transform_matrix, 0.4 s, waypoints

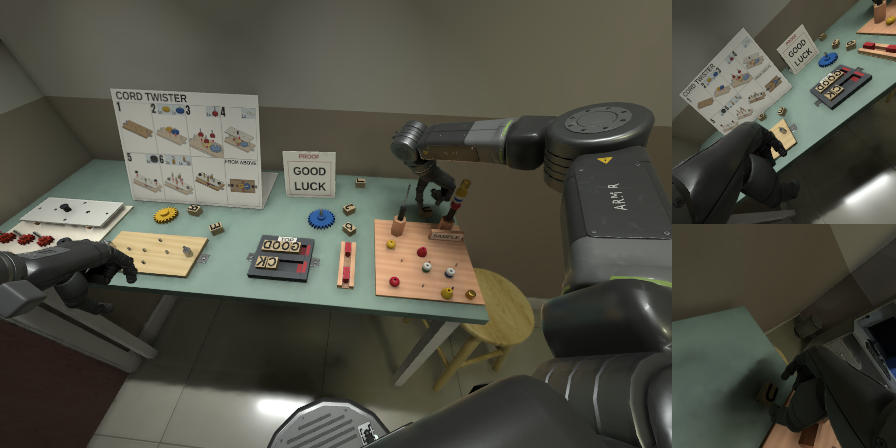R 493 -474 50, -12 2 -99, -15 -99 0, 24, tips 15 20 124, 15 74 125, 7 44 74, -10 40 66, -22 39 59. L 397 240 144, 0 0 -100, -88 48 0, 24, tips 16 -20 124, 16 -73 125, 6 -43 74, -10 -40 66, -21 -39 59. Base. Head -20 45. Camera 83 -28 526, 64 -24 -73, -35 -94 1
right matrix: 0.982 -0.146 -0.119 0.493 -0.145 -0.989 0.020 -0.474 -0.121 -0.002 -0.993 0.050; gripper: 0.024; thumb: 0.015 0.020 0.124; index: 0.015 0.074 0.125; middle: 0.007 0.044 0.074; ring: -0.010 0.040 0.066; little: -0.022 0.039 0.059
left matrix: -0.482 -0.876 0.000 0.397 -0.876 0.482 0.002 0.240 -0.002 0.001 -1.000 0.144; gripper: 0.024; thumb: 0.016 -0.020 0.124; index: 0.016 -0.073 0.125; middle: 0.006 -0.043 0.074; ring: -0.010 -0.040 0.066; little: -0.021 -0.039 0.059
base: 0.000 0.000 0.000
head: -0.353 0.784

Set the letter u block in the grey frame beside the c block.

right matrix: 0.982 -0.147 -0.119 0.493 -0.146 -0.989 0.021 -0.472 -0.121 -0.003 -0.993 0.050; index: 0.014 0.074 0.125; middle: 0.007 0.044 0.073; little: -0.021 0.039 0.059
left matrix: -0.482 -0.876 0.000 0.397 -0.876 0.482 0.003 0.239 -0.002 0.001 -1.000 0.144; index: 0.015 -0.073 0.125
head: -0.351 0.784
